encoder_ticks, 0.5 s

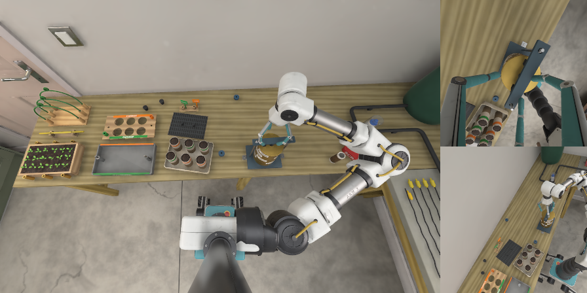R joints 105 58 -73 130 118 -108 -100, 403 -219 228, -8 -1 -100, -100 5 7, 80, tips 0 -43 199, 34 33 199, -29 39 198. Torso joints 336. Base. Camera 61 -12 962, 37 2 -93, 2 -100 -1
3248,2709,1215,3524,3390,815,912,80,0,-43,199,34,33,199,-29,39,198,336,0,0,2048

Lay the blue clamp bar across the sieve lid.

3241,2772,1241,3609,3365,841,869,65,0,-44,199,20,-18,189,-46,-3,197,336,0,0,2048
